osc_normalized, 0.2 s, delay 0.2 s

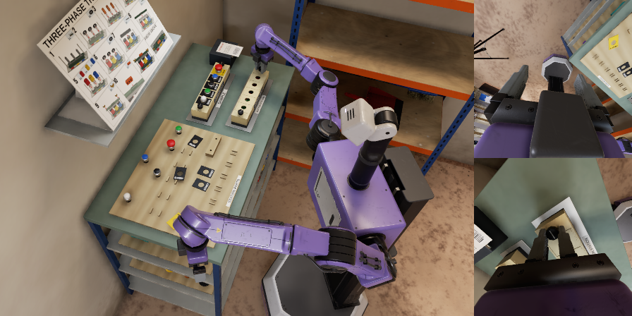R 162 -810 91, -2 -10 -99, -61 79 -7, 23. L 566 160 319, 0 0 -100, 0 -100 0, 94. Base. Camera 569 610 1397, -13 -58 -81, -98 18 3

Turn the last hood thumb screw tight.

[0.003, 0.006, -0.007, 0.001, 0.002, -0.640, 0.69, 0.001, 0.005, 0.000, 0.000, 0.000, 0.000, -1.00, 0.000, 0.000, 0.000]
